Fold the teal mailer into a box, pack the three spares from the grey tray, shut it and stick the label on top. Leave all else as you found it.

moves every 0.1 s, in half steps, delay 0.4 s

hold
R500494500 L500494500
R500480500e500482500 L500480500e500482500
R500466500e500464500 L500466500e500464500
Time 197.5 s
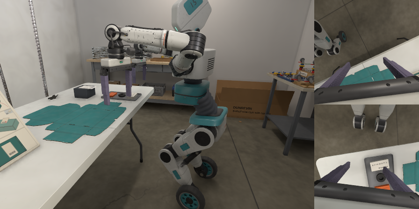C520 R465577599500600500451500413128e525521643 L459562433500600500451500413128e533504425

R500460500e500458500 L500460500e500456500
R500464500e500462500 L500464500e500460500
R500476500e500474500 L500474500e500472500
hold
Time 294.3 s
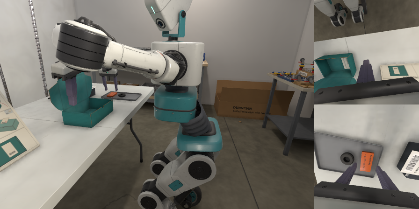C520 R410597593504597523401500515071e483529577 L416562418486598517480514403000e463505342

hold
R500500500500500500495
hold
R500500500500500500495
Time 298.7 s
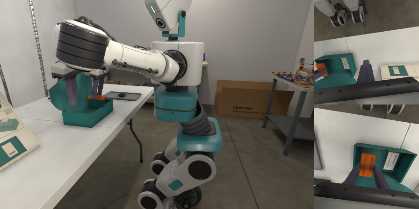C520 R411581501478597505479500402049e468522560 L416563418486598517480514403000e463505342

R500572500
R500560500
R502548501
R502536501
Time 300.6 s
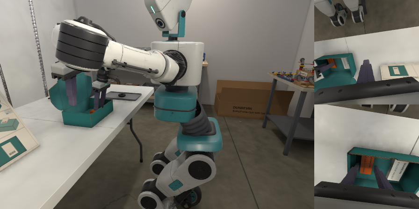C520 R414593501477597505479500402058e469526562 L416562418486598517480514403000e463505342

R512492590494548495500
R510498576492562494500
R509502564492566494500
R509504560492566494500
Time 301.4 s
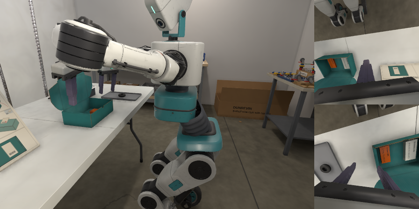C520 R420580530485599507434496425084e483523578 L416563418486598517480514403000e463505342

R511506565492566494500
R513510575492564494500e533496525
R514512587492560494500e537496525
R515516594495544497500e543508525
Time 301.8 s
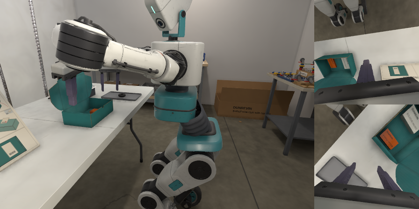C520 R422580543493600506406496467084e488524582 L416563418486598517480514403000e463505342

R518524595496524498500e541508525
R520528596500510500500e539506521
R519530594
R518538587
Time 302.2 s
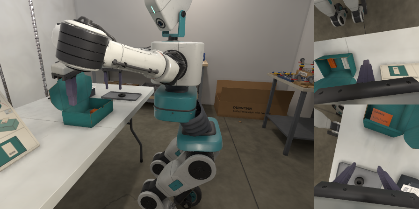C520 R425583560500600501401500514084e496524587 L416562418486598517480514403000e463504342

R515544574
R509530542
R503510512
hold
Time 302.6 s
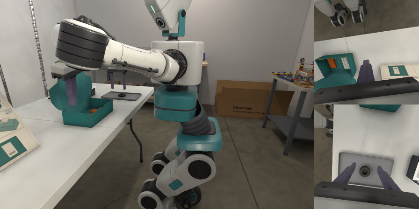C520 R429589581500600500402500521084e504526591 L416562418486598517480514403000e463504342

hold
R500524500500500500495
R503546499
R503550499500500500495
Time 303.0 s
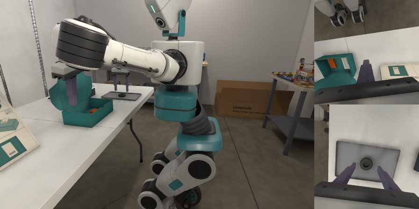C520 R431594588500600500402500521084e506527592 L416563418486598517480514403000e463504342

R501540498500500500500
R501524498500500500494
R500508500
hold
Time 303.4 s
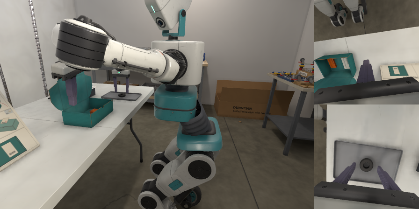C520 R431601588500600500402500521081e506530592 L416563418486598517480514403000e463504342

hold
R500500500500500500495
hold
R500500500500500500495
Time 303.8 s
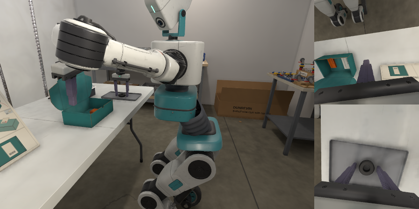C520 R431605588500600500402500521073e506531592 L416563418486598517480514403000e463504342

hold
R500500500500500500495
hold
R500500500500500500495
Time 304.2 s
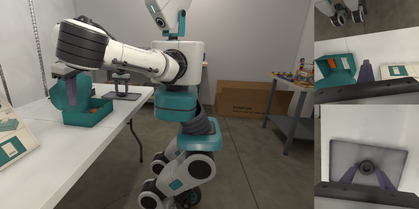C520 R431605588500600500402500521063e506531592 L416563418486598517480514403000e463504342

hold
R500500500500500500495
R500500500500500500504
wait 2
R500466496
R497436483
R491430454
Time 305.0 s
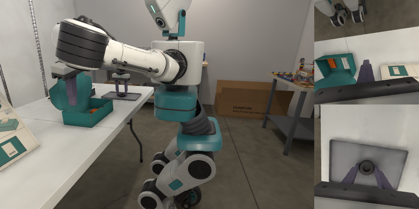C520 R431605588500600500402500521057e506531592 L416563418486598517480514403000e463504342

R485444421
R484454405
R483456401
R482458400e453480477
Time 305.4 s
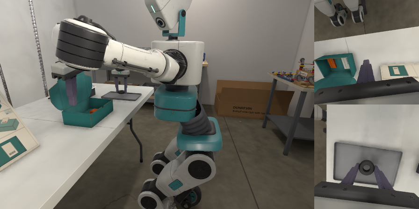C520 R430594583499600500402499521057e505528592 L416562418486598517480514403000e463504342

R482460400e451482472
R481468397e449486468
R482476396e444492460
R482486396e443496457
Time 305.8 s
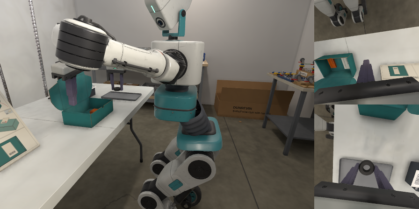C520 R426584562500600501402500521057e497525588 L416563418486598517480514403000e463505342

R480494395
R481496393
R481496393
R478500394
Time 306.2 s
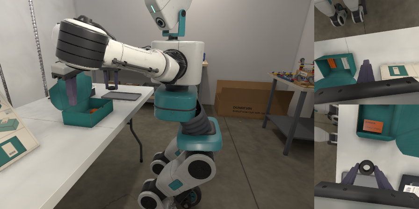C520 R422579539500600501402500521057e485523579 L416563418486598517480514403000e463504342

R475504395
R473506396
R467508398
R466510397
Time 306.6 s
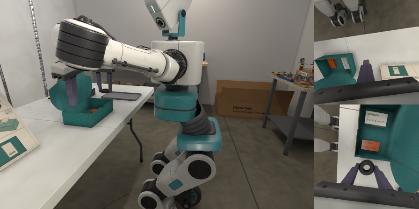C520 R418578516500600501402500521057e472522566 L416563418486598517480514403000e463504342

R469512403
R482508440
R493502481
hold
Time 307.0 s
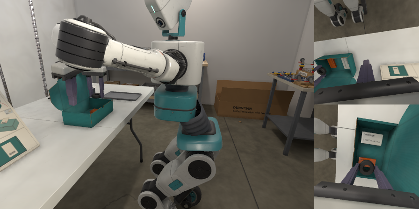C520 R411580493501600501402501521057e462522547 L416563418486598517480514403000e463504342

hold
hold
hold
R500530500
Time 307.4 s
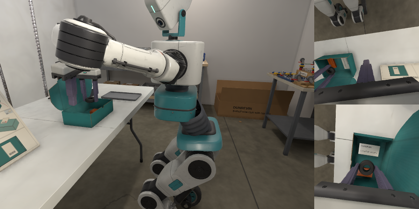C520 R408581485500600500402500521057e459522540 L416562419486598517480514403000e463504342

R500562500
R498576499
R498572499
R501560498
R500548500
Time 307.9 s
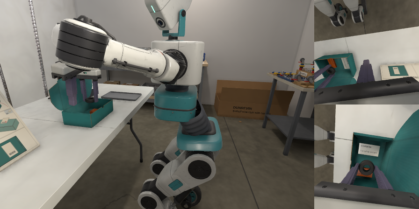C520 R408586485500600500402500521057e460525540 L416562418486598517480514403000e463504342

R500536500
R500528500500502500510
R500514500500500500509
R500504500500500500500
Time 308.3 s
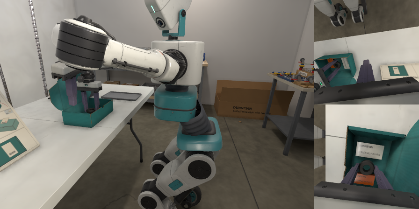C520 R408600485500600500402500521057e460532539 L416563418486598517480514403000e463504342

hold
R500500500
hold
hold
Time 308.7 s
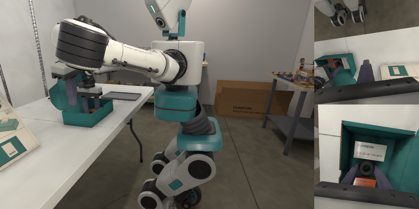C520 R408605485500600500402500521067e460534539 L416563418486598517480514403000e463504342

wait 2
R500452500
R501406503
R503388508
R507398521 L498494504
R517420553 L489468523
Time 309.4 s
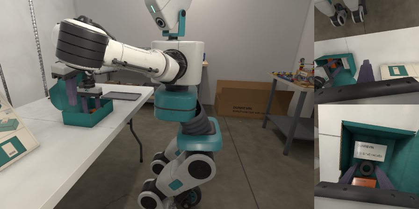C520 R408604485500600500402500521066e460532539 L416563418486598517480514403000e463504342

R528440580 L479438548
R530448594 L478424560
R526446593497500501495 L476422559
R516440586496500505500 L474424558e472448562
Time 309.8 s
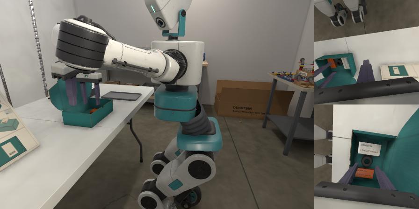C520 R409581489499600500402499521066e461521546 L416561419486598517480514403000e462503344

R505432582494498508495 L475428561499500502500
R494424577491498514495 L470436566498500504500
R483422572489500517500 L463446571497500505500
R462428564489500517495 L458460577495500506500
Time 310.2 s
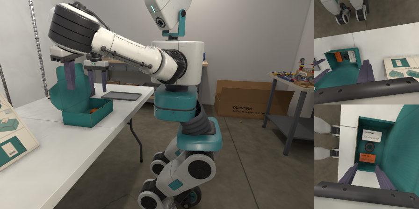C520 R415569508498600499402498521066e470517563 L410545432487598517480514403000e454492357

R442442556489500513495 L454472582492500507500
R417470538495500506500 L451482583492500507500
R405494518499500502495 L449486582492500507500
R435504506 L447488581491500509500
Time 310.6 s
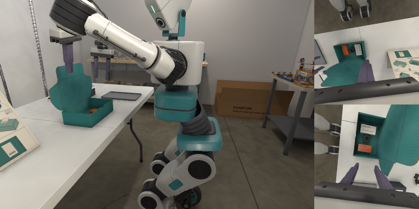C520 R413552525487599491403489521056e479512573 L403531447484598515480511403000e448484376

R477504502502500501495 L446492579493500510500
L443502568497500507500
R499500497501500503500 L441514549498500504500
L458514522
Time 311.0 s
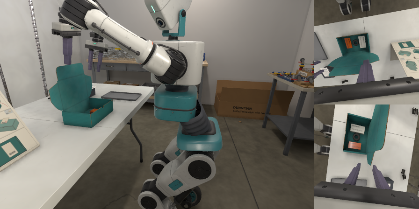C520 R396547532483598487403486521047e472509564 L393527465480598508479504402000e444481401

L484506506
hold
hold
hold
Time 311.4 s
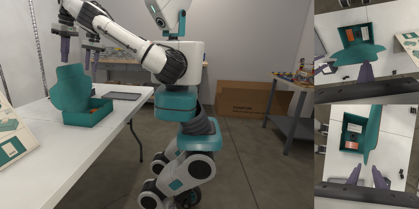C520 R395547532482598488403485521042e472509564 L382529478478597505479500402000e444486422

hold
L500512500
L501524498
L505528498
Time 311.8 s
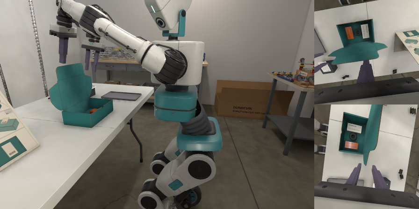C520 R395547532482598488403485521042e472509564 L381529478477597505479500402000e444486421

L512524497
L520528494e497494470
L525534494
L530538492
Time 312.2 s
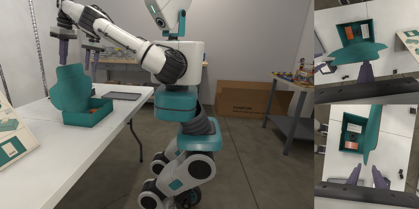C520 R395547532482598488403485521042e472509564 L381532478476597505479500402000e443487418

L530542492
L532546493497500496500
L532544493498500499500
L532536493501500503500
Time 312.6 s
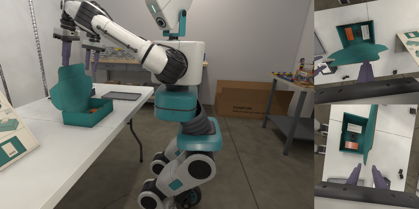C520 R395547532482598488403485521042e472509564 L386532477474596506479501402000e443484411

L530532492502500505500
L525536494501500507500
L520540496501500507500
L515544496502500505500
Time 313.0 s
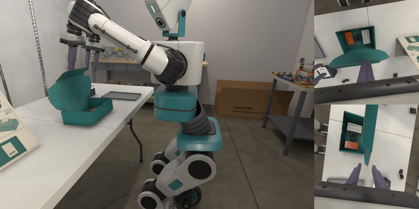C520 R395547532482598488403485521042e472509564 L393538476474596506479500402000e443483404

L510544498500500504500
L503544499
L498540499
L498526499500500500500
